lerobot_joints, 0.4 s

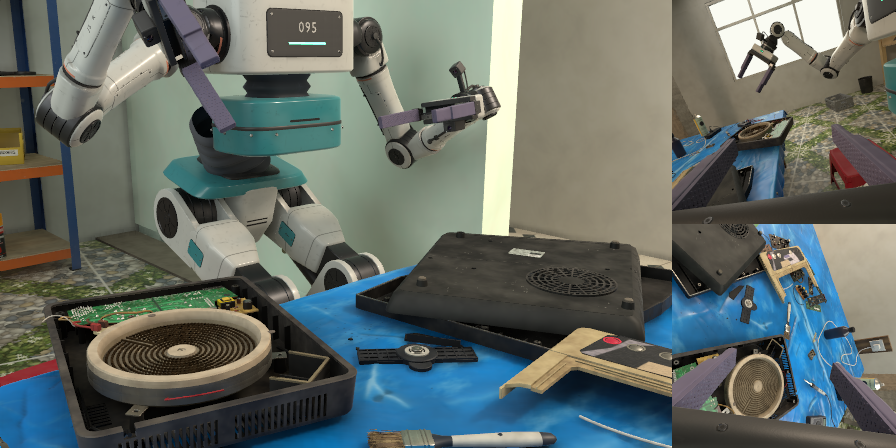R joints 26 58 16 112 60 -92 -48, 528 -466 330, 75 2 -66, 57 -52 63, 128. L joints 3 26 3 118 -70 81 -68, 365 83 251, 5 -100 -7, -99 -4 -15, 128. Torso joints 91. Camera 1297 -949 376, -72 65 -24, 67 75 0
{"right_j1.pos": 25.8, "right_j2.pos": 57.6, "right_j3.pos": 16.0, "right_j4.pos": 111.7, "right_j5.pos": 59.8, "right_j6.pos": -92.0, "right_j7.pos": -48.3, "right_grip.pos": 100, "left_j1.pos": 3.0, "left_j2.pos": 26.2, "left_j3.pos": 3.5, "left_j4.pos": 117.8, "left_j5.pos": -70.2, "left_j6.pos": 80.5, "left_j7.pos": -68.2, "left_grip.pos": 100, "t1.pos": 90.8}

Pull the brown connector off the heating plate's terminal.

{"right_j1.pos": 37.1, "right_j2.pos": 60.7, "right_j3.pos": -1.6, "right_j4.pos": 100.0, "right_j5.pos": 59.2, "right_j6.pos": -92.9, "right_j7.pos": -15.5, "right_grip.pos": 100, "left_j1.pos": 3.1, "left_j2.pos": 26.2, "left_j3.pos": 3.5, "left_j4.pos": 117.7, "left_j5.pos": -70.2, "left_j6.pos": 80.6, "left_j7.pos": -68.2, "left_grip.pos": 100, "t1.pos": 90.5}
